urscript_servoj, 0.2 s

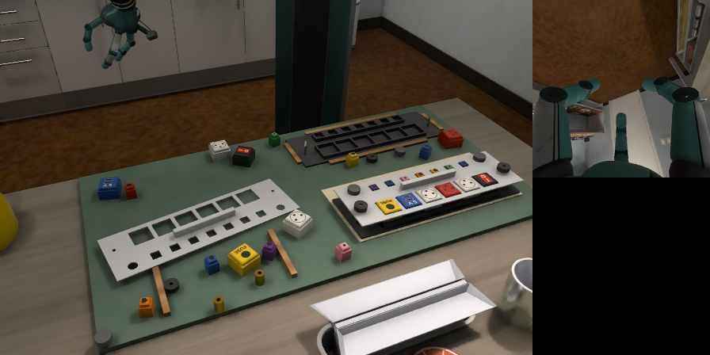R joints 55 29 67 -26 -100 -30, 335 -465 941, 23 -47 -85, 88 -27 38, 72, tips 0 -45 153, 38 22 152, -38 22 152. Torso joints 821. Base. Camera 1344 349 1457, -75 -27 -61, -33 94 -1
servoj([0.9588, 0.5046, 1.1703, -0.4487, -1.7390, -0.5188])
rq_move(131)
set_thumb([0.000, -0.045, 0.153])
set_index([0.038, 0.022, 0.152])
set_middle([-0.038, 0.022, 0.152])
set_torso([0.821])
set_base([0.000, 0.000, 0.0000])

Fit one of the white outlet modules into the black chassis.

servoj([0.9012, 0.4536, 1.1996, -0.3564, -1.6478, -0.2263])
set_index([0.038, 0.021, 0.153])
set_middle([-0.038, 0.021, 0.153])
set_base([0.000, 0.000, -0.0001])
